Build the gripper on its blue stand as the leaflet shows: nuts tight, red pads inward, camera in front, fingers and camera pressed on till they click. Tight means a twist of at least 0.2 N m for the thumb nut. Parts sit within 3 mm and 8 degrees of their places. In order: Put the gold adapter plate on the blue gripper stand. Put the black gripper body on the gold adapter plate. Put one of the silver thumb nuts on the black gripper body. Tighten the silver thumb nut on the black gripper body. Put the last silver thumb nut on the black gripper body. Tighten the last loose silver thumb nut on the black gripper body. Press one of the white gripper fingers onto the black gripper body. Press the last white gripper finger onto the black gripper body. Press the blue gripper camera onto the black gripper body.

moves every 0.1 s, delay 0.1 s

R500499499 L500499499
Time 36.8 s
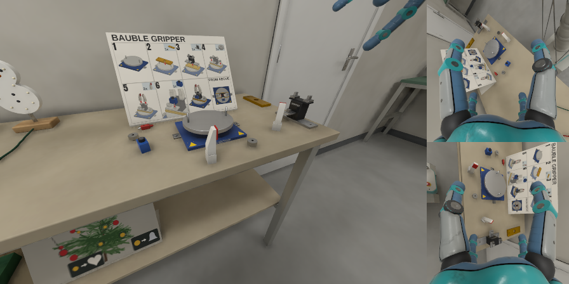C533 R556485324431566530528487595126t500427623i572500623m500572623r428500623e634500279 L418468296575561525533499405126t500573623i573500623m500427623r427500623e370475223 E474533

R500497499 L500497499
R500492499e498496501 L500491499e501496502
R501485500e497491502 L501484499e502490502
R501479500e497485502 L501480499e502484502
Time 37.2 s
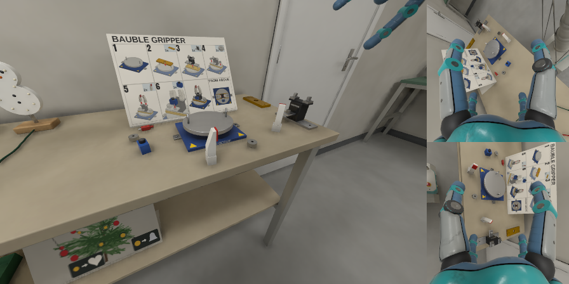C533 R556484324431566530528487595126t500427623i572500623m500572623r428500623e634501280 L418467296575561525533499405126t500573623i573500623m500427623r427500623e370475224 E474533

R501474499e498480503 L501475499e502480502
R500472499e499477504 L500472500e502478503
R500476499e499480502 L500476500e502481502
R500478499e499481501 L500478499e502481501
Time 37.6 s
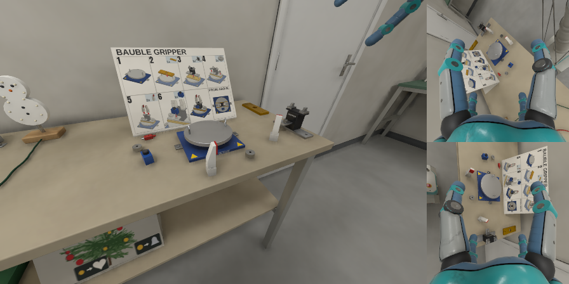C533 R556483324431566530528487595126t500427623i572500623m500572623r428500623e633501281 L418466296575561525533499405126t500573623i573500623m500427623r427500623e371476225 E474533

R500478499e499481500 L500478499e501481501
R501477500e499480500 L500477499e501480501
R501478500e499481499 L501478499e501480500
R500477499e499480500 L501477500e501479500
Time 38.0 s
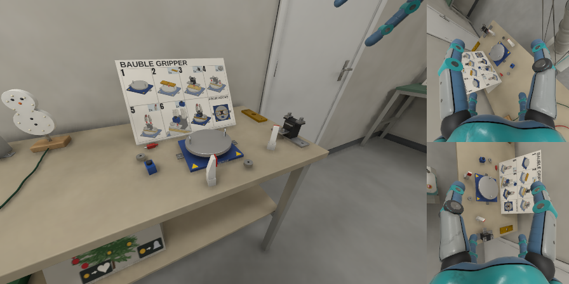C533 R556483324431566530528487595126t500427623i572500623m500572623r428500623e632501281 L418466296575562525533499405126t500573623i573500623m500427623r427500623e372476225 E474533

R500477499e499480500 L500477500e501480501
R500476499e499478501 L500475499e501479501
R500477499e499480500 L500477499e501480500
R500478499e499481499 L501479499e500480500
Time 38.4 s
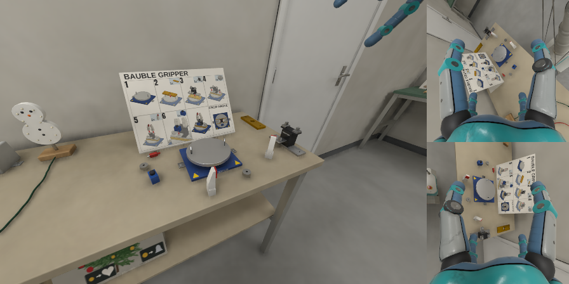C533 R556483324431566530528487595126t500427623i572500623m500572623r428500623e632502282 L418466296575561525533499405126t500573623i573500623m500427623r427500623e372477226 E474533

R501483499e499484497 L500483499e500483499
R501489499e499490497 L500488499e500489499
hold
R500497500
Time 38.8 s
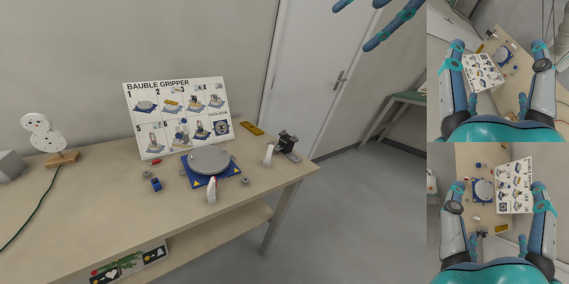C533 R556485324431566530528487595126t500427623i572500623m500572623r428500623e632504281 L418468296575561525533499405126t500573623i573500623m500427623r427500623e372479225 E474533

hold
hold
hold
B499500499
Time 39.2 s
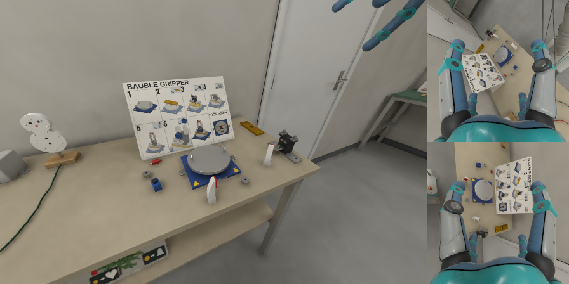C533 R556485324431566530528487595126t500427623i572500623m500572623r428500623e632503281 L418468296575561525533499405126t500573623i573500623m500427623r427500623e372479225 E474533

B496500491
B489500476
L502497498 B482500460
R504498495 L504496496 B476500447
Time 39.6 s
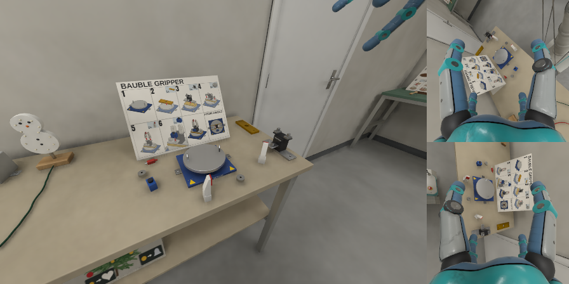C533 R556485324431567529528487595126t500427623i572500623m500572623r428500623e632503281 L418468296575561525533499405126t500573623i573500623m500427623r427500623e372478225 E474533

B471499434
R501499499 B468498424
L500499501 B468497416
L501499500 B468497411
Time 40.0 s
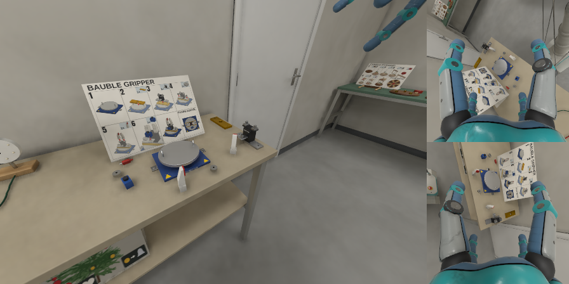C533 R557485324431566530528487595126t500427623i572500623m500572623r428500623e631504281 L418468297575561525533499405126t500573623i573500623m500427623r427500623e372478226 E474533

B470496409
B474494416
B480492428
B487492441
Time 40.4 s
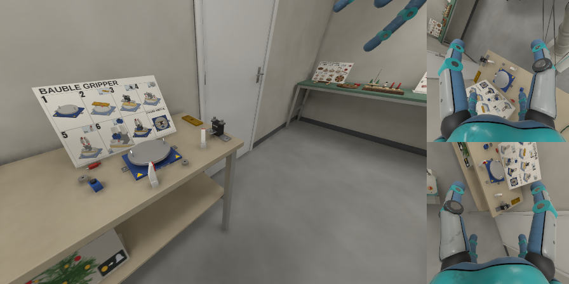C533 R557485323431566530528487595126t500427623i572500623m500572623r428500623e631504281 L419468297575562525533499405126t500573623i573500623m500427623r427500623e372479226 E474533

L499499501 B496491459
R499499502 B502490474
L498500501 B507490481
B512490479
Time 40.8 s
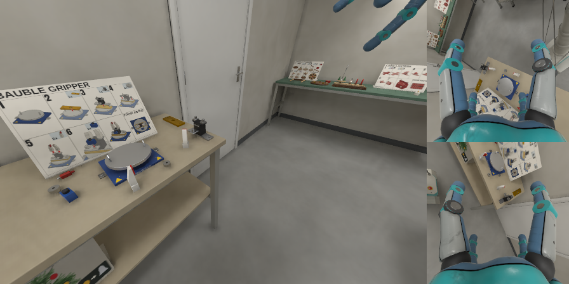C533 R557485324431566530528487595126t500427623i572500623m500572623r428500623e632504281 L418468297575561525533499406126t500573623i573500623m500427623r427500623e372478226 E474533

B516489476
R500500501 B520488474
B524487470
B528487465
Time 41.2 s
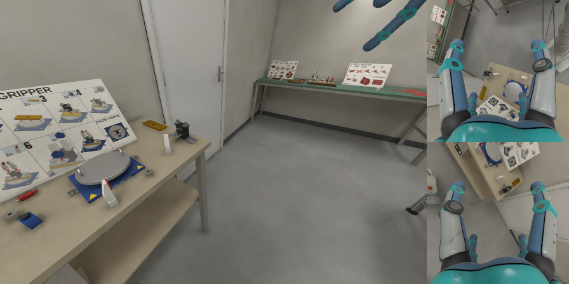C533 R556485324431566530528487595126t500427623i572500623m500572623r428500623e631504283 L418468296575561525533499405126t500573623i573500623m500427623r427500623e373479222 E474533

B531486459
B533485452
R501499501 B535484446
R501499500 L501499501 B537482442
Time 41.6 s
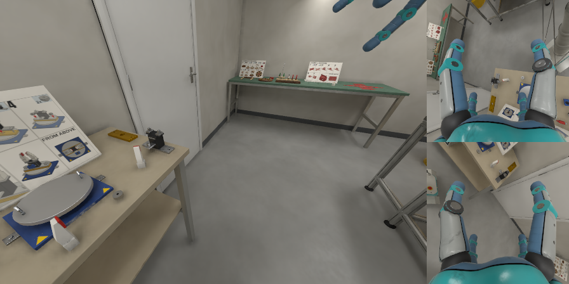C533 R556485324431566530528487595126t500427623i572500623m500572623r428500623e632504281 L418468296575561525533499405126t500573623i573500623m500427623r427500623e372479226 E474533

B538480441
B539479438
B539477437
B539476437
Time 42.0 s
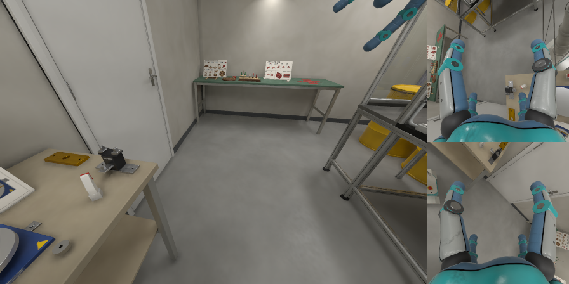C533 R557485324431566530528487595126t500427623i572500623m500572623r428500623e632504281 L419468297575561525533499405126t500573623i573500623m500427623r427500623e372478226 E474533

B538474439
B536472441
B534470445
B532468452
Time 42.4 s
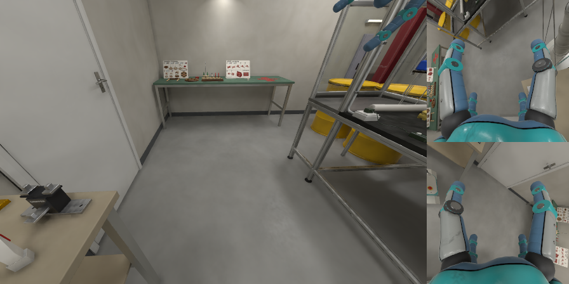C533 R557485324431566530528487595126t500427623i572500623m500572623r428500623e632504281 L419468297575561525533499405126t500573623i573500623m500427623r427500623e372478226 E474533

B529466457
B525465464
B522463470
L501498498 B519462478
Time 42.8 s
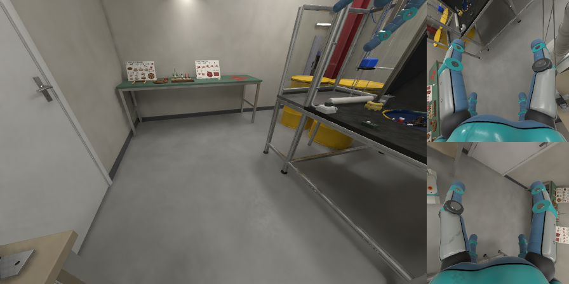C533 R557485324431566530528487595126t500427623i572500623m500572623r428500623e632504281 L419468297575561525533499405126t500573623i573500623m500427623r427500623e372478226 E474533

R500499500 B514460487
B509459496
B504458505
L501497496 B500457514
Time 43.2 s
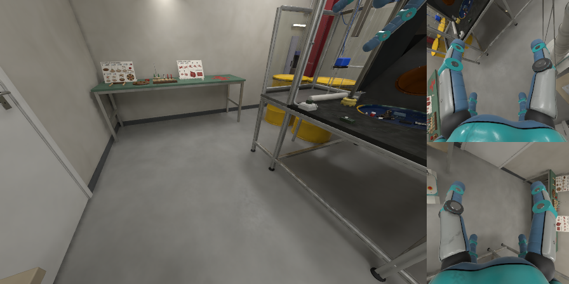C533 R557485324431567529528487595126t500427623i572500623m500572623r428500623e632504280 L419468297575561525533499405126t500573623i573500623m500427623r427500623e372478225 E474533

R501498497
hold
hold
hold
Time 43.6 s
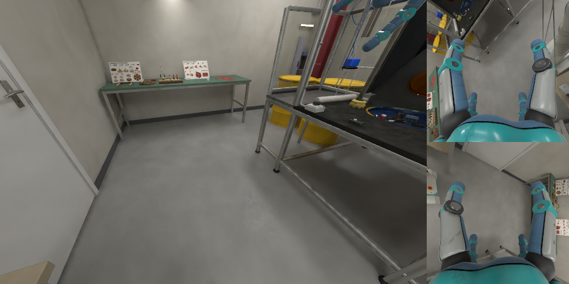C533 R556485324431566530528487595126t500427623i572500623m500572623r428500623e632504281 L418468296575561525533499405126t500573623i573500623m500427623r427500623e372478226 E474533

hold
hold
hold
hold
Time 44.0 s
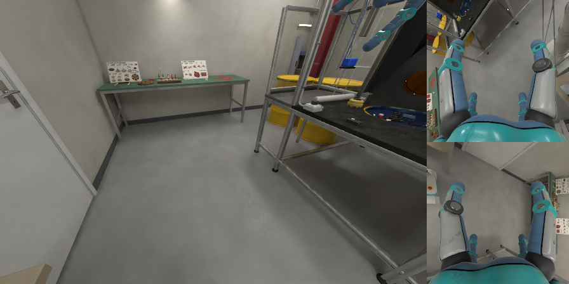C533 R557485324431566530528487595126t500427623i572500623m500572623r428500623e632504281 L419468296575561525533499405126t500573623i573500623m500427623r427500623e372478225 E474533

hold
B500500500 E501500
E512500
E535500
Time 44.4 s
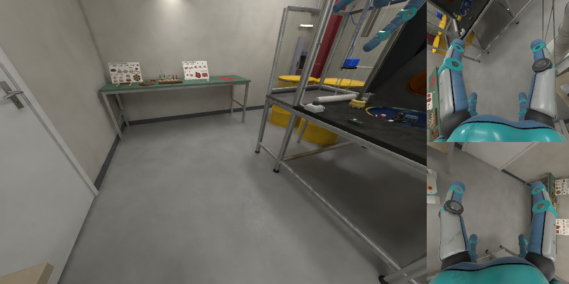C533 R557485323432566530529487595126t500427623i572500623m500572623r428500623e632504280 L419468297575561525532499405126t500573623i573500623m500427623r427500623e372478227 E475533

R504499497 L503499500500501500500 E565500
L506496496 E597500
L502498498 E624500
R498499502 L498500501500499500500 E644500
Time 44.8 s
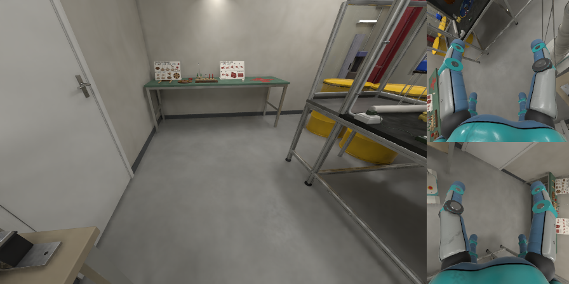C533 R588485297446566552560487579126t500427623i572500623m500572623r428500623e642504231 L449468321579561497496500400126t500573623i573500623m500427623r427500623e381478272 E495533

R498499503 E656500
E659500
E653500
R499498499 L498498498 E638500
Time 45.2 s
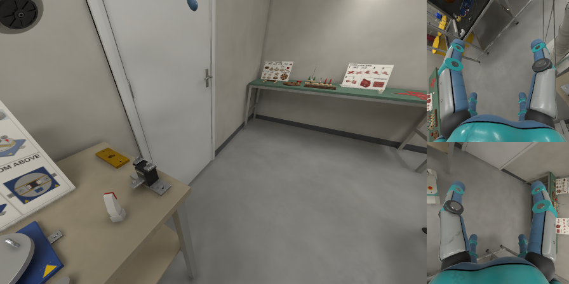C533 R612485227491566574596487524126t500427623i572500623m500572623r428500623e614504141 L519468332560561449435499424126t500573623i573500623m500427623r427500623e434478336 E533533

E615500
E586500
E552500
hold
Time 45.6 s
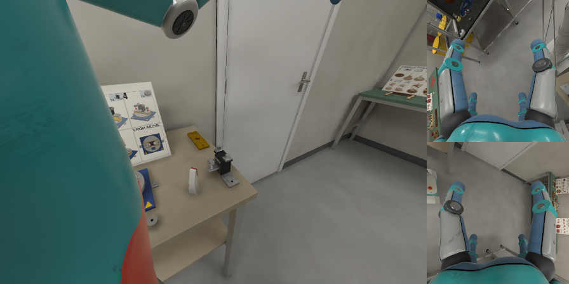C533 R603485181522566571598487482126t500427623i572500623m500572623r428500623e568504101 L560468315533561429410499457126t500573623i573500623m500427623r427500623e485478353 E558533

hold
R500499500
hold
hold
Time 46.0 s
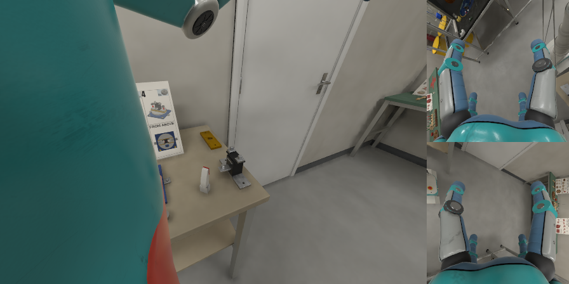C533 R601485177524566571597487479126t500427623i572500623m500572623r428500623e564504099 L563468313531561427408499460126t500573623i573500623m500427623r427500623e489478354 E560533

hold
L495503506503498502500t500497500i496500500m500504500r504500500
L490507512507496504500t500495500i495500500m500505500r505500500
L487511516515493506500t500495500i495500500m500505500r505500500
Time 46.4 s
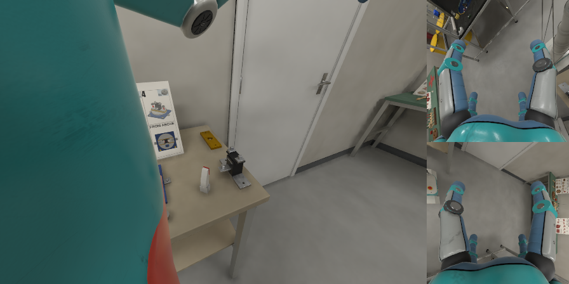C533 R601485177524566571597487479126t500427623i572500623m500572623r428500623e564504099 L561470315531566431409499458125t500570623i569500623m500431623r431500623e487478355 E560533

L487513517522490507500t500496501i494500502m500506502r506500502
L488515518529487508500t500487503i481500504m500519504r519500504
L488517518534485507500t500498501i495500501m500505501r505500501
L488518519535483506500t500493501i488500501m500512501r512500501
